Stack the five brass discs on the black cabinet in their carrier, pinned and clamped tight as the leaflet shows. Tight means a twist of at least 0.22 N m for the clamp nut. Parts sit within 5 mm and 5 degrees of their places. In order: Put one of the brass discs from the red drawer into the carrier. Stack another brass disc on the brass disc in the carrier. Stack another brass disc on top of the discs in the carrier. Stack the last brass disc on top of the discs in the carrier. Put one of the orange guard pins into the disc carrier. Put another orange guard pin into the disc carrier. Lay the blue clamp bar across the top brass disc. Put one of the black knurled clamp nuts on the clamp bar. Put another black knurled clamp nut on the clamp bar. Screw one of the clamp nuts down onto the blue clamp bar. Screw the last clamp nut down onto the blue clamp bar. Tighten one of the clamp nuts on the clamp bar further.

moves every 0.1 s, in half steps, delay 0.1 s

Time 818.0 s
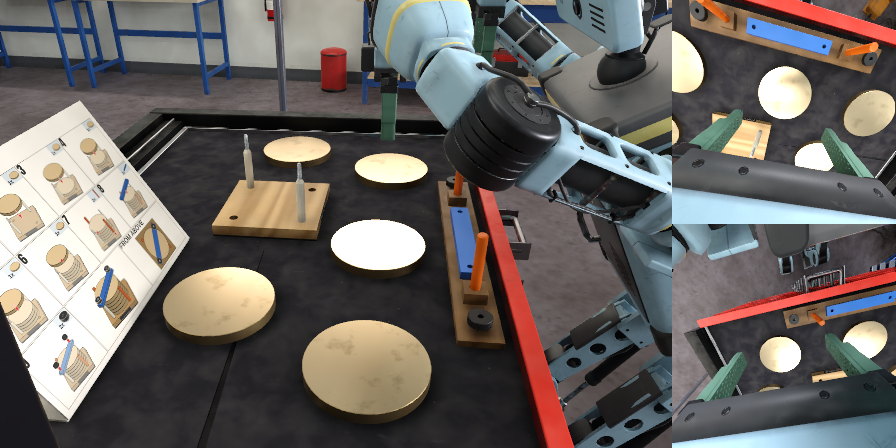C531 R571563516500600499489499401110e586546582 L520575453500600500489500401110e545554388

hold
B500503505
B501509517
B501517532
B501524545
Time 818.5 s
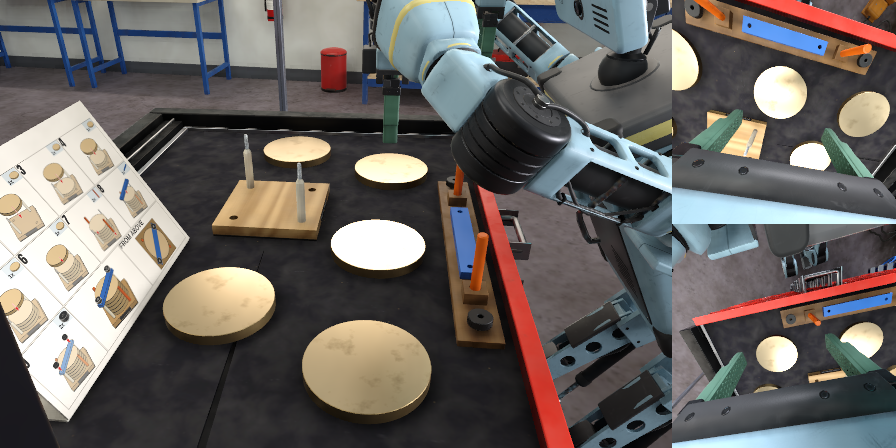C531 R569563512499600499493499400110e583546579 L520574447500600499492499400110e546554385

B501529553
B501529554
B501526549
B501520539
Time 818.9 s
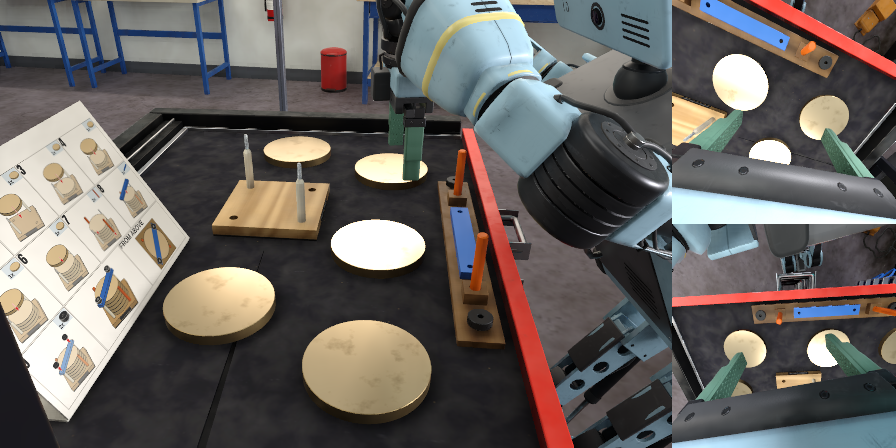C531 R560563483500600499510499401110e561546552 L523575411500600500510500400110e561554354

B501512524
hold
hold
R476526472499502505460 L493518481499502505460e514498473 B500500500
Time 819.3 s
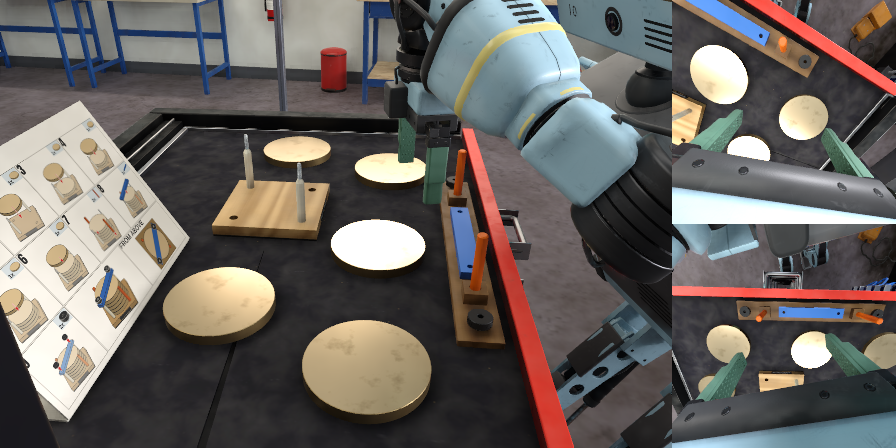C531 R559563477500600499514499401110e557545545 L525575404500600500514500401110e565554347

R453552435499502510460 L485540453499502510460e530496446
R442562413502502511460 L482548432500502512460e538494439
R442560416500504512460 L483548438500502512460e538496444
R442560425498504513460 L482544448500504512460e532510448
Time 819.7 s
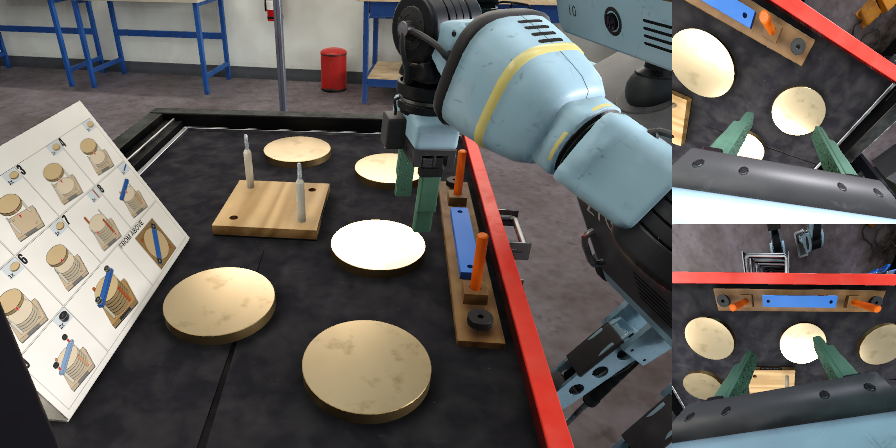C531 R547575460493600499512500401065e549548534 L522584391492600500512501401067e573553335

R444560427497502514460 L482544448500504512460e525524452
R441560423498502513460 L483546442500502512460e523532453
R442560421498504513464 L484548439497502511461e524534455
R442560421499504514500 L483546442498502513500e526530458
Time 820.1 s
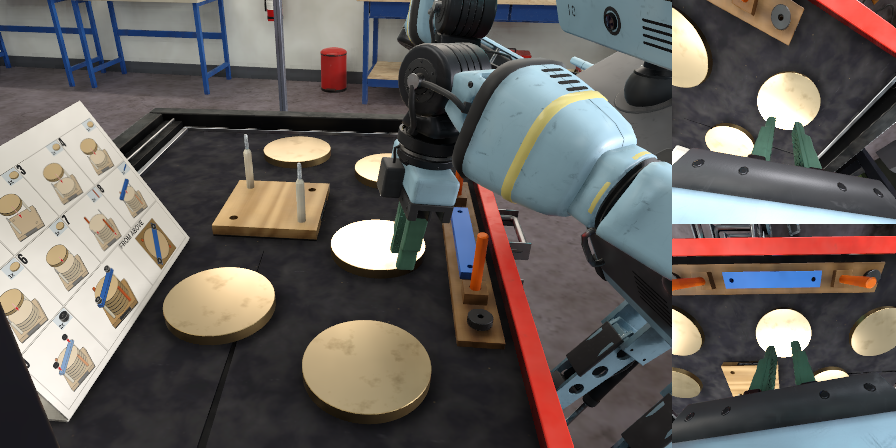C531 R535587444484599498510500400007e542552520 L518594379483599499510501400010e578559325

R441560423499504514500 L483546445498502513500e529530459
R442558425498502513500 L483544445500504512500e526534463
R443558422497502514500 L483546445499504510500e526542463
R443560422497504514500 L484546444497502511500e527536467
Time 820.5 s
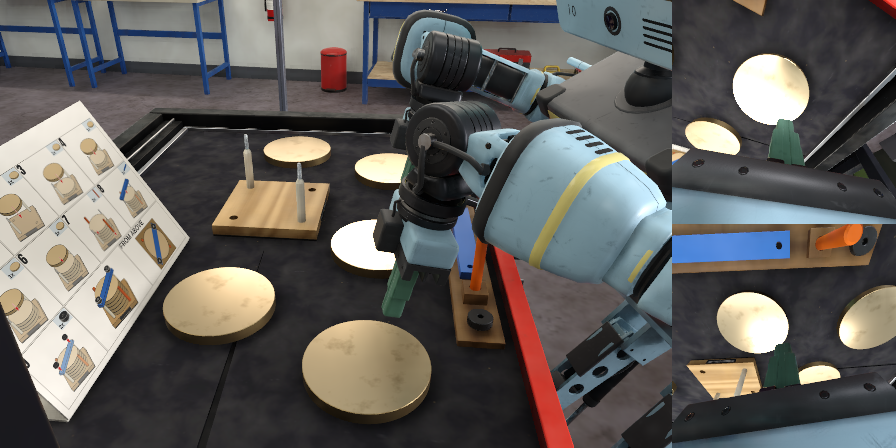C531 R523600427475597498508500400000e539557505 L514604367475597499507501400000e584567316

R440560422498504513500 L483546442498502513500
R441560423498502513500 L484546444500504512500
R446558427498502513500 L484546447500504512500
R460562447499502510500e503528447 L488554461
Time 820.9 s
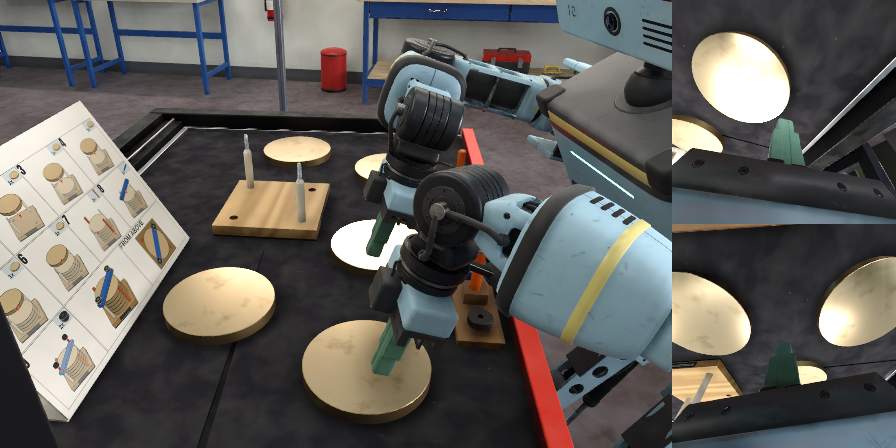C531 R511614410468595498505500400000e538564488 L511614355466594500505501400000e590574310

R476564468500500507500 L494560478499500505500
R486548485499500505500 L496546490
R493528493 L499526494
R497510495
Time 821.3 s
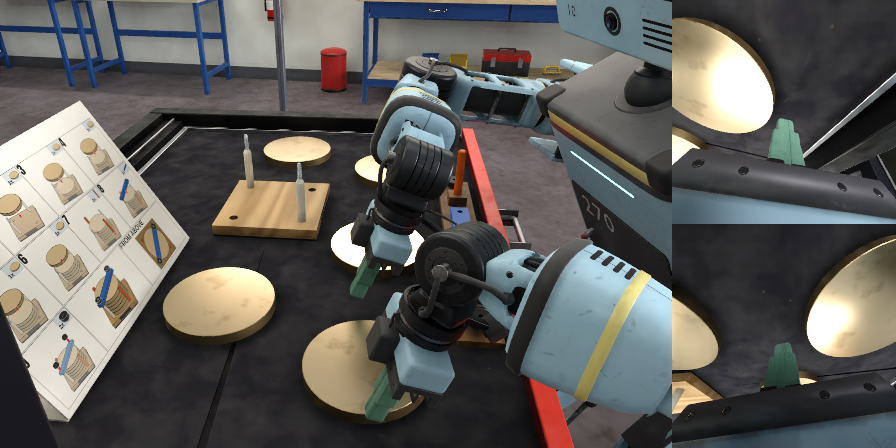C531 R508624406464593498504500400000e538569484 L509624352464593499504501400000e592578308

R499502498
L500500500
R498500501
hold
hold
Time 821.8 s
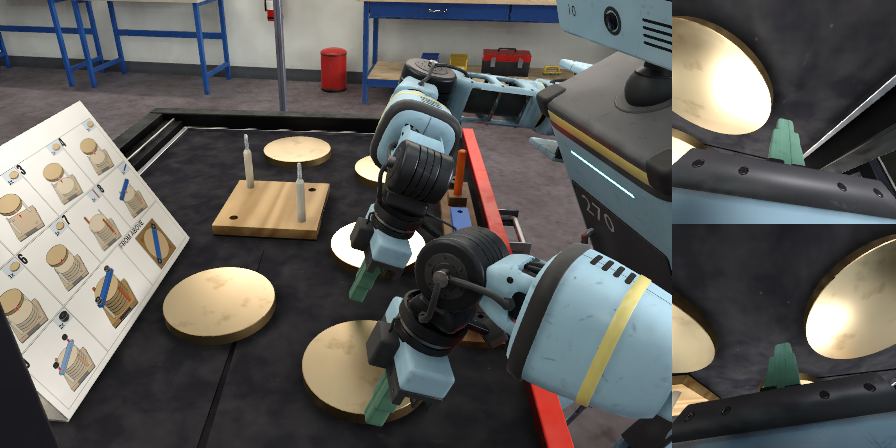C531 R507624405464593498504499400000e538569483 L509624352464593499504501400000e593579308

hold
R505506485 L500514504
R508516471 L499530510
R508528474 L499538510
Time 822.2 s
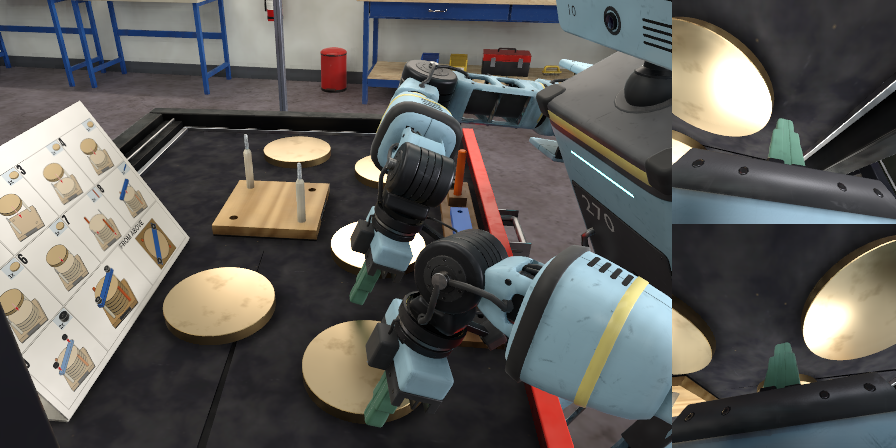C531 R508626402464593498504499400000e538571480 L509627353464593499505501400000e592580308

R503534489499500503500 L500536507
R500522493 L501524509
R503506489 L501506513500502500500
R506496482496498498500 L503496520503504501500
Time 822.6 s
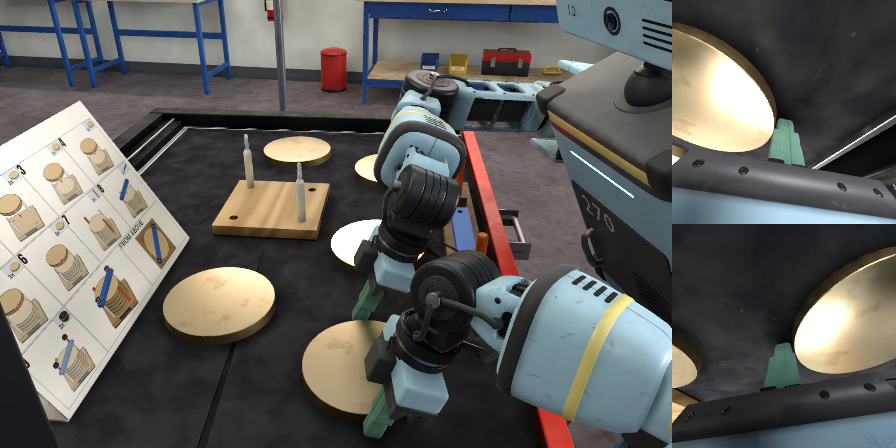C531 R509630400463593498504499400000e538573478 L509632355464593500504501400000e591582308

R509492480493496497500 L503496524505506501500e498494501
R510490478493496500500e503494493 L504494530
R510486475491496501500e504490491 L503488536507506503500
R511478472489496502500 L501478537508508505500
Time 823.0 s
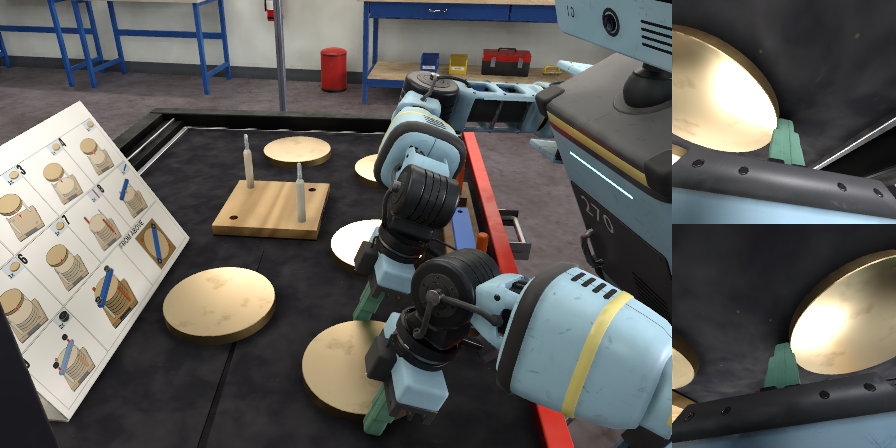C531 R509630399464593497504499400000e538573478 L509632355464593499504501400000e591581308

R510464470 L498462539509508506500
R505434474488496503500 L491432543
R497408480 L481404549510510508500
R481398493488498503500 L465394559509514506500
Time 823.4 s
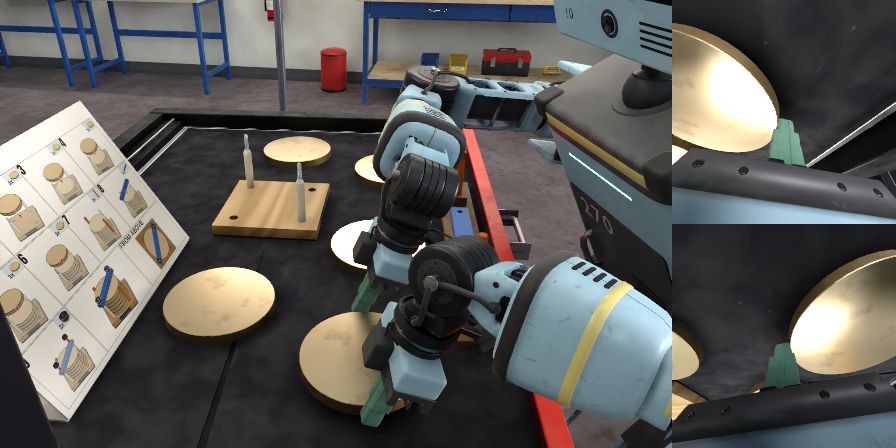C531 R507622400464593498504499400000e539569478 L507624356463593499504501400000e590578310

R468400501488500500500e508458509 L450396568510514505500e451456542
R458402504488500500500e509460511 L441396571510514505500
R456404505488500503500e510462508 L439396572510514508500
R458406507488500503500 L440398574510516508500
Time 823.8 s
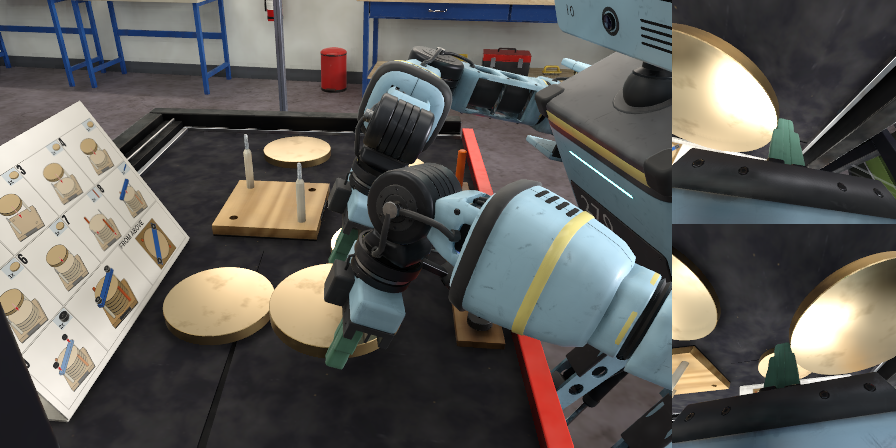C531 R497605406464593499500499400000e540562481 L495607362464593501500501400000e579570320

R456408508489500502500 L437400578510516505500
R448420511489502502500 L429412583510516505500
R441438515490502504500 L422430587510516505500
R443458511490500504500 L427452587511516507500
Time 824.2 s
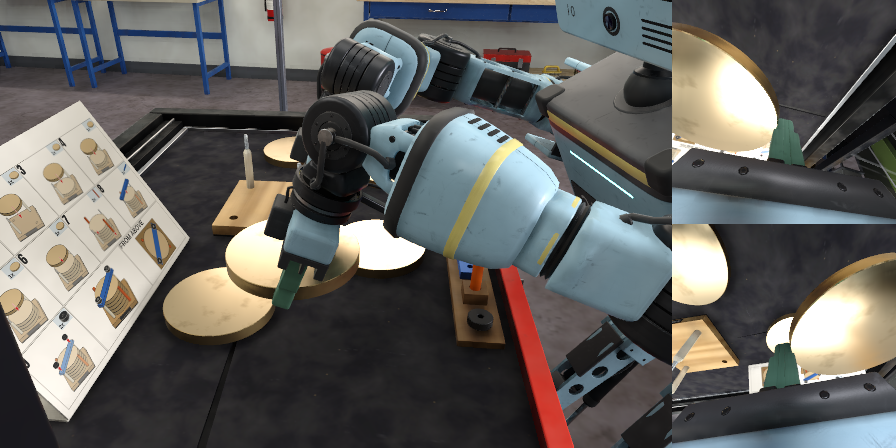C531 R485593413465593501496499400000e542558480 L481595370465593503495501400000e569565332

R452472506490500504500 L435466582510516505500
R462478500490500504500 L446472577510516505500
R481478488 L471474564
R502480476 L496474551
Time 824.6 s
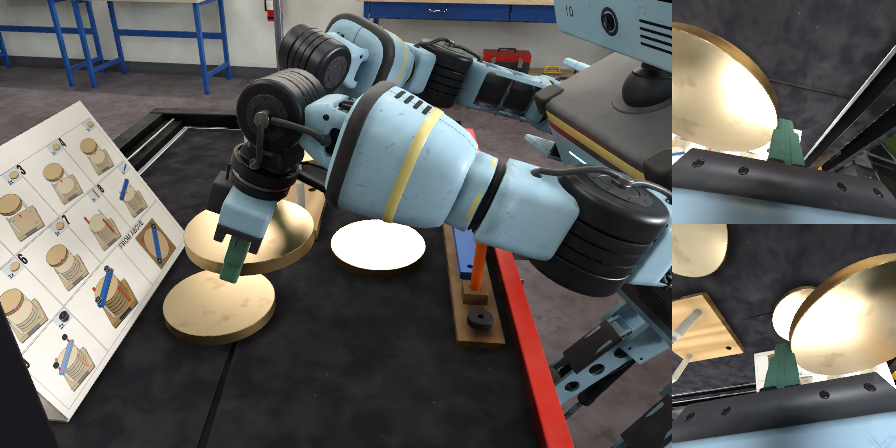C531 R472592421465593503492500400000e543559476 L466593378465593505490501401000e558564356

hold
hold
hold
B499497494
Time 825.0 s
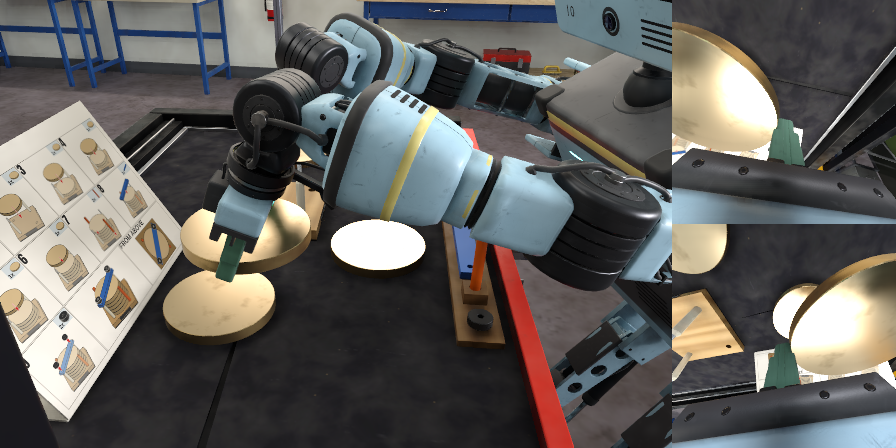C531 R473591421464593503492500400000e543559476 L466593377464593505490501400000e558564356

B498490481
B496482465
B493477453
B493476451
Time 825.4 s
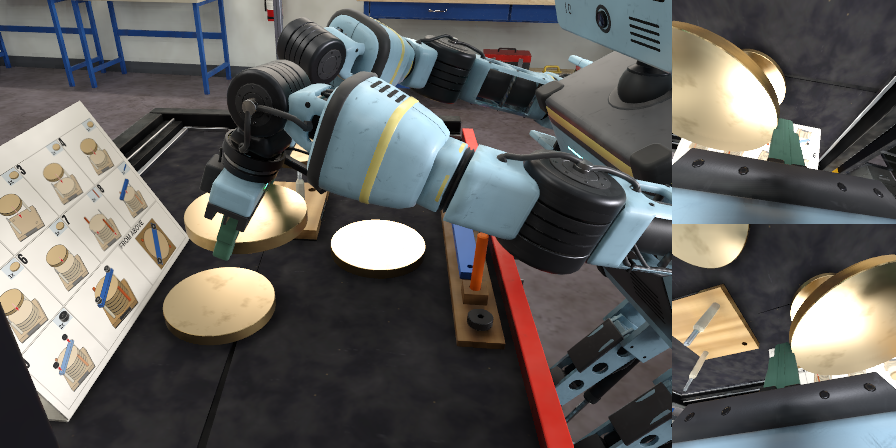C531 R472592437465593505485500401000e545560484 L462594394465593508483502401000e554564365

B494479459
B497487475
B499494488
B500494486
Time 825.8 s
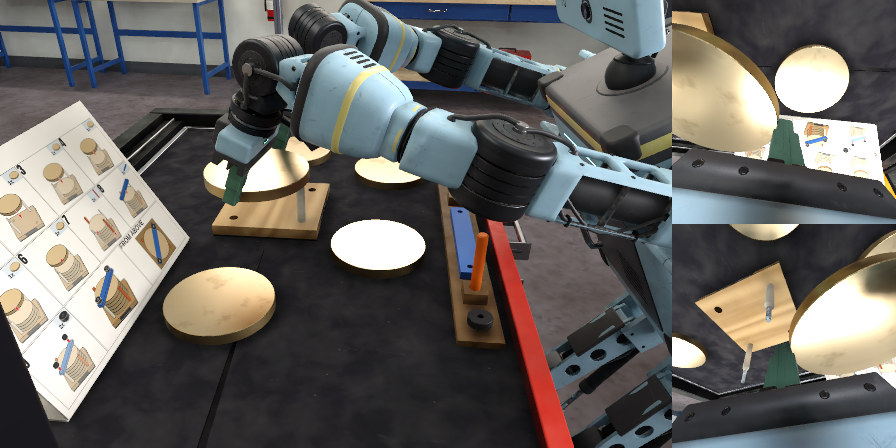C531 R474591467465593509474499404000e552559507 L459593425466593511472501404000e546564387

B500486472
B500478457
B499475451
B499477455
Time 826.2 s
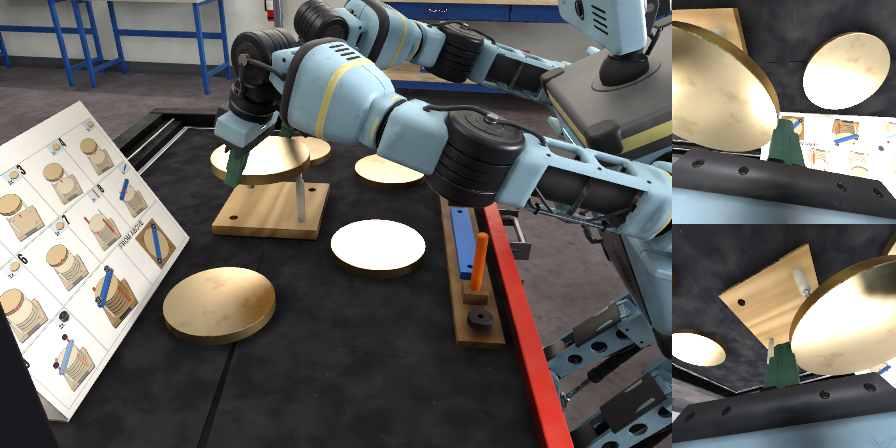C531 R476592493467593513463499407000e559560524 L457593454467593515462501408000e539564406

B500484469
B500493487
hold
hold
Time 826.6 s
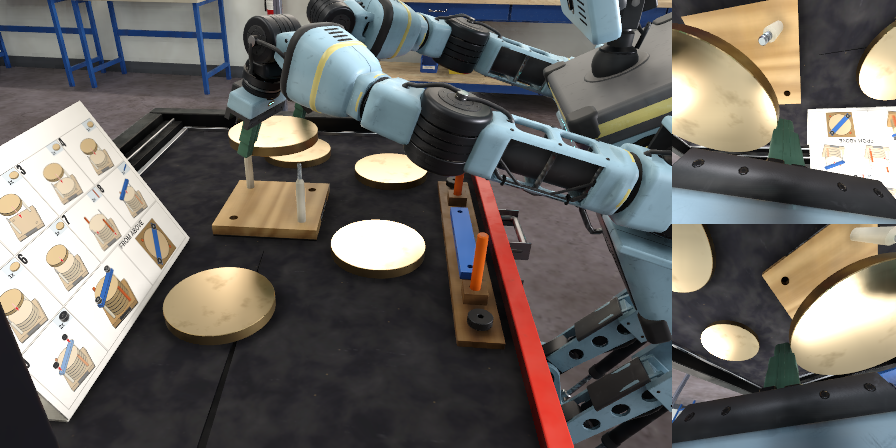C531 R479592507467593515458500409000e563560534 L458593469468593517457501410000e537564417

hold
hold
hold
hold
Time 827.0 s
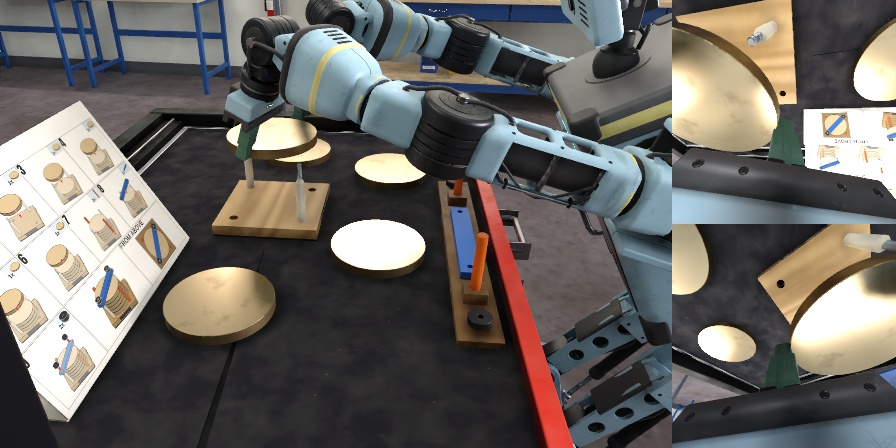C531 R478592506467593515458500409000e563560533 L458593468468593517457501410000e537564416

hold
hold
hold
hold
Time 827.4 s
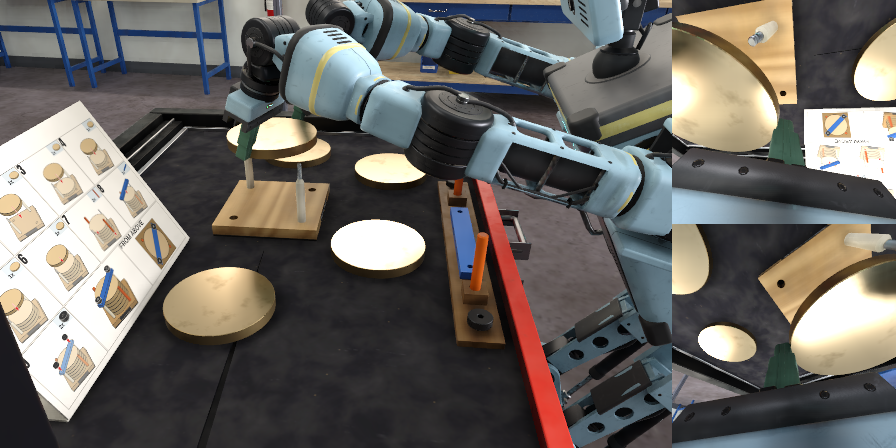C531 R478592506467593515458500409000e563560533 L457593468468593517457501410000e537564416

R495490465 L521480541
R491500463491492508500 L517490543
R493516462 L517508543512510500500
R499526463 L523518545
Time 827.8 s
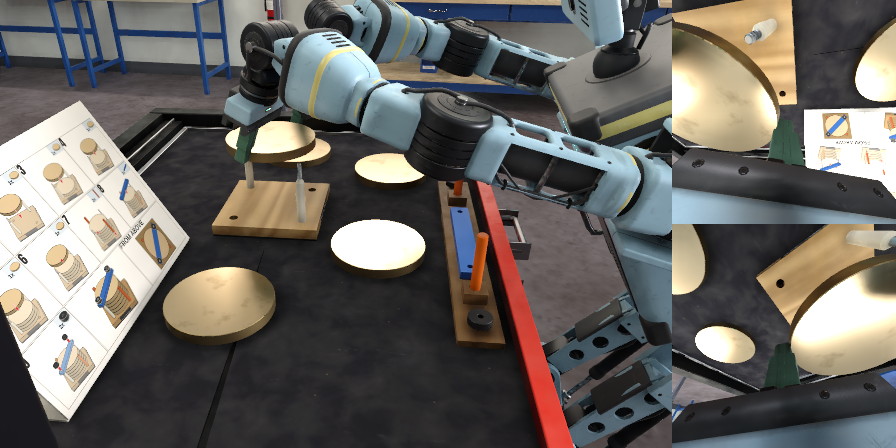C531 R477596506467593514458499409000e562562534 L456597468468593517457501410000e536566416

R500532462 L525524545
R500532462 L525524545
R499540461488494507500 L525532545
R498550462 L525544545
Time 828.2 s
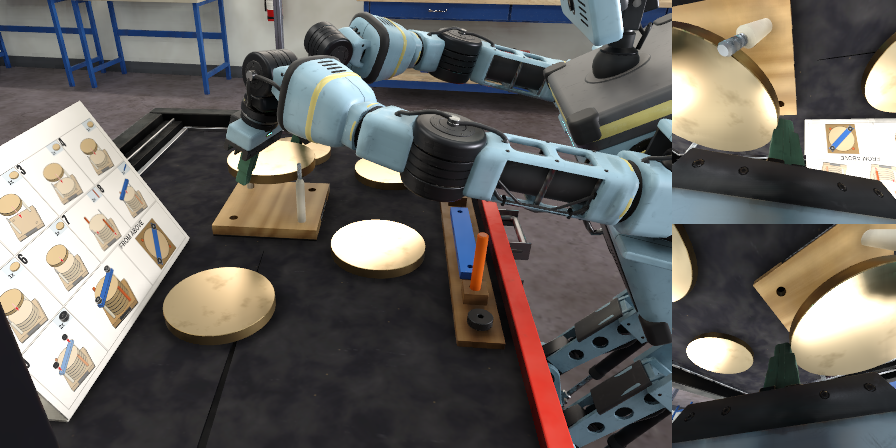C531 R477607506467593514458499409000e561568539 L456609468467593516457501410000e535572412

R498556462 L524550546
R497550460e497522507 L524544546e500526488
R498524459 L525520545
R499498461 L525492545
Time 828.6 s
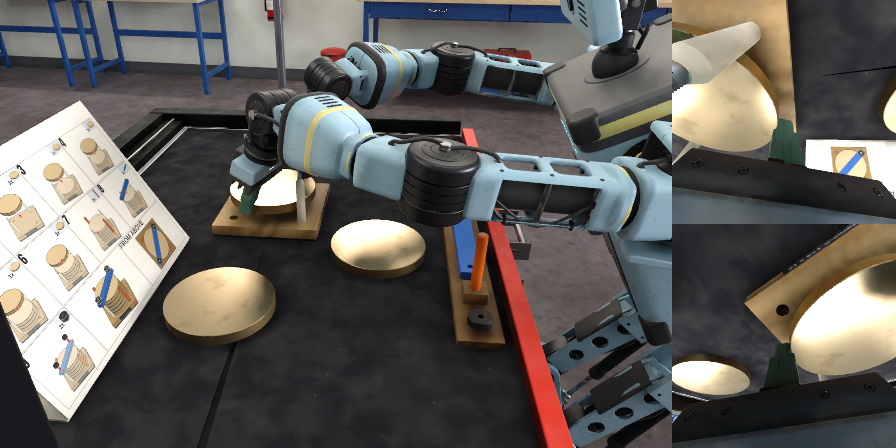C531 R477622506468594514458499409000e560574542 L456624468468593516457501410000e534579409

R499480461 L526474547
hold
hold
hold
R498484459 L524480546
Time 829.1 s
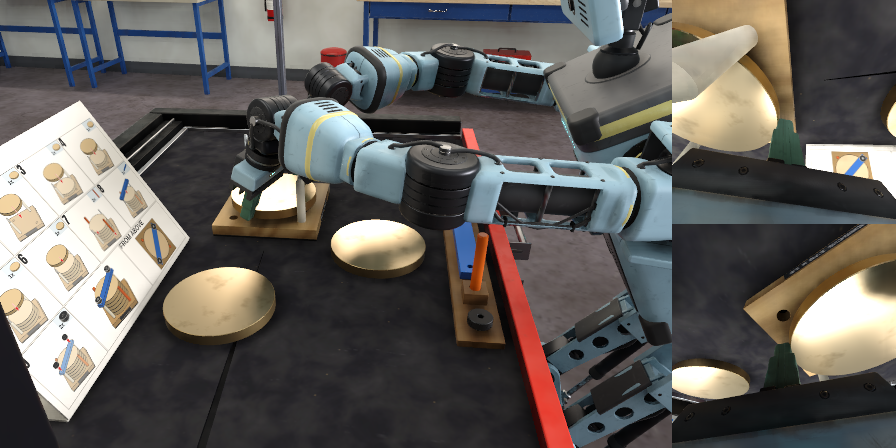C531 R477623506467594514458499409000e560574542 L456624468468593516457501410000e534579409

R499488461 L525486548
R498492462 L525490545
R496492463 L524490544
R499492463491494505500 L522490540511508498500
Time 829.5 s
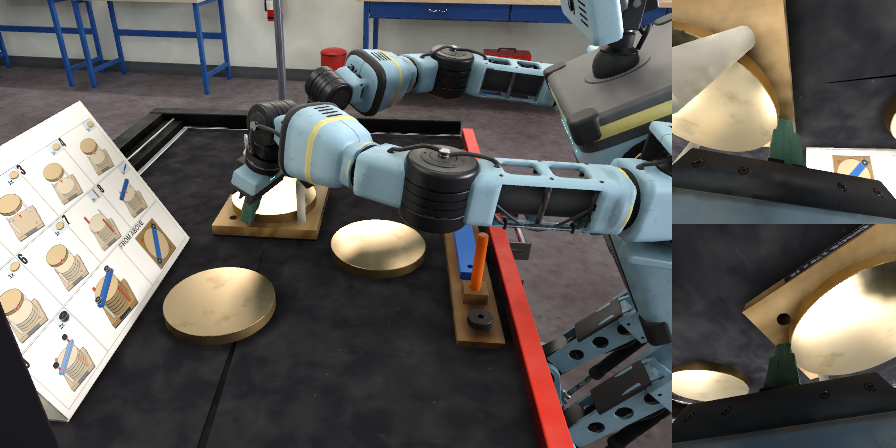C531 R477625506467594514458499409000e560576542 L456626468467593517456501410000e534581408

R499496468493494504500 L522496536
R498498478495496503500 L515500524505506497500
R498500489497498502500 L509502511502502496500
R500502500499500503500 L502502499501502497500
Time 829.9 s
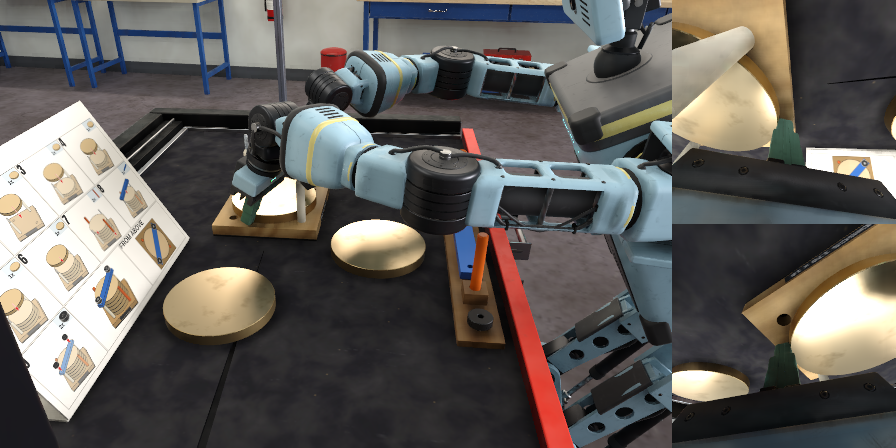C531 R477625506467593514457499410000e560576541 L456626468467593516457500410000e534581409

R502496511501500502500 L497496488501500497500
R504458514 L495456484
R505412511 L500412493
R518398515 L518394510e507440507
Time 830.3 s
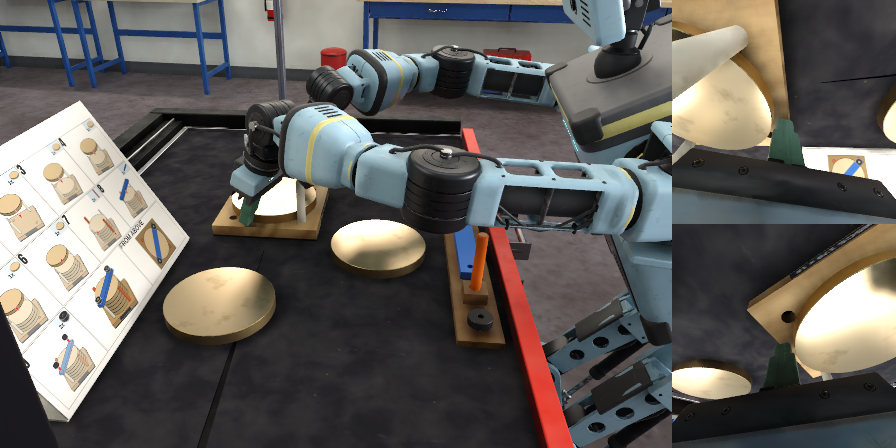C531 R478619508467593515457499409000e560572543 L456620466468593516458501409000e534577410

R534412529e520444544 L535406523500498500500
R553446548499498498500e528460584 L556440538500496500500
R569480559499496498500 L574476553500496500500
R576504564499494498500 L582502558500494500500
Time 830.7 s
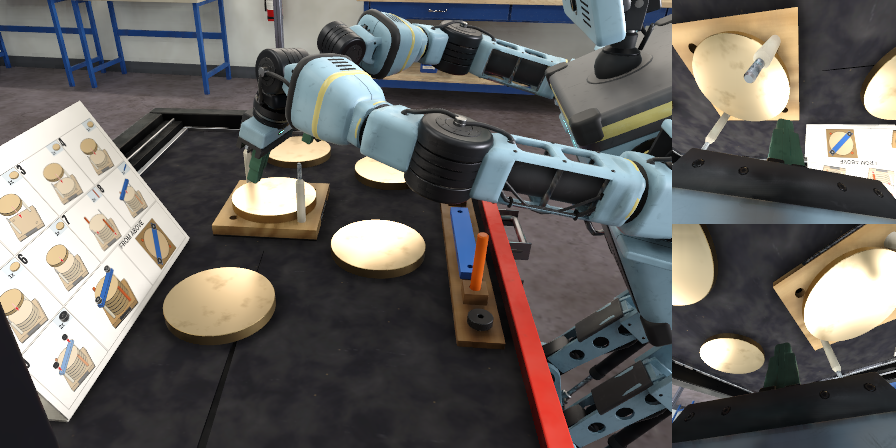C531 R487603516466593514459499409000e566564559 L465604472467593516459501409000e536568408

R580518566499494498500 L587516562
R583524567499494498500 L589520561500496500500
R582524565e557506594 L586520560500494500500
R582524565499496498500 L589522561499494498500
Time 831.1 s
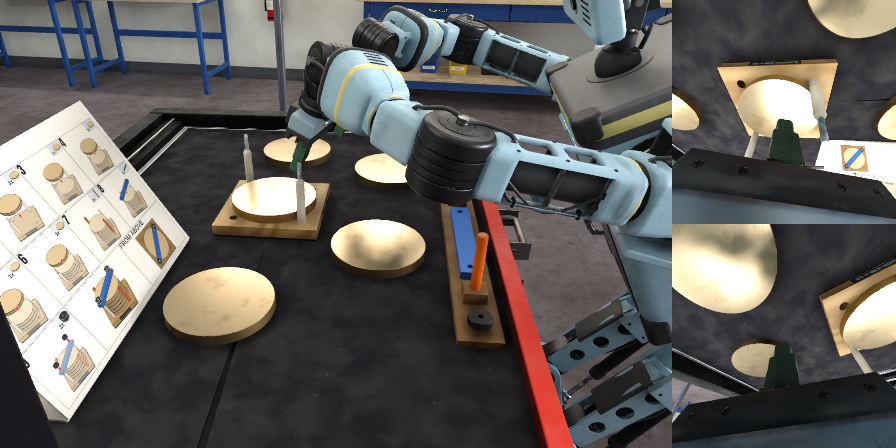C531 R504607530465593513463499407000e577565582 L484607485466593514463501407000e535569408

R581524563501494497500 L586522560499496498500e501494532
R580526566501494497500 L587522562502496499500
R580524566499494498500 L587520562502494499500
R581524563499494498500 L589520561500494500500
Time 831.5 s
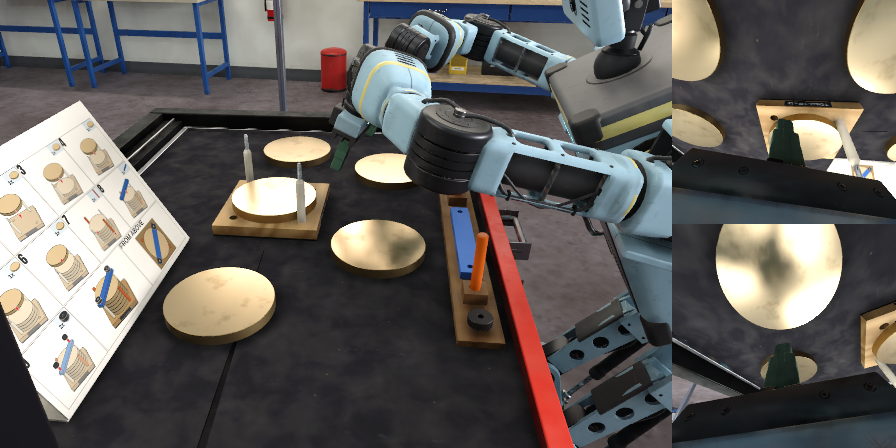C531 R521611544465593512466499406000e592570599 L504612498466593513466501406000e536568416

R578526563e582516558 L585524558499496498500
R560538548499496498500 L565536545499498498500
R537550529 L540548527500498500500
R521546515 L521546515
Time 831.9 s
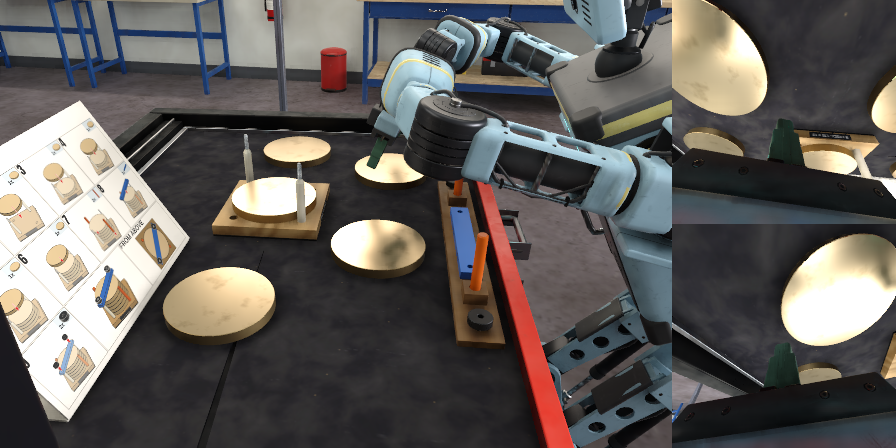C531 R536618556465593510470499405000e607575609 L520619509466593512469500405000e536570425

R511526510 L510526508
R506510506 L507510503
hold
R499500498 L500500500
